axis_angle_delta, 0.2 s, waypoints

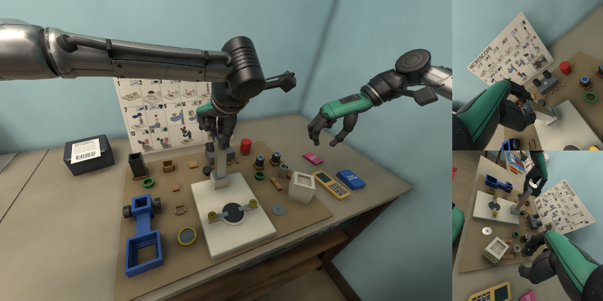R 500 -404 183, 0 -1 -100, 46 89 -1, 28, tips 15 25 124, 24 68 126, 6 68 125, -10 40 66, -21 39 60. L 535 -110 193, 1 1 -100, -99 -13 -1, 21, tips 16 -30 124, 24 -65 125, 7 -65 125, -10 -43 56, -22 -42 51. Base. Head -14 26. Camera 183 -23 441, 76 -22 -61, -24 -97 5

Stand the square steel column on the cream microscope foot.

right position: 0.0 0.0 0.0; gripper: 2.8; thumb: 0.0 0.0 0.0; index: 0.0 0.0 0.0; middle: 0.0 -0.1 0.0; ring: 0.0 0.0 0.0; little: 0.0 0.0 0.0
left position: 0.0 0.0 0.0; gripper: 2.6; thumb: 0.0 0.3 0.0; index: 0.0 -0.3 0.0; middle: 0.0 -0.3 0.0; ring: 0.0 0.0 0.0; little: 0.1 0.0 0.0
base: 0.0 0.0 0.0
head: 0.1 0.0
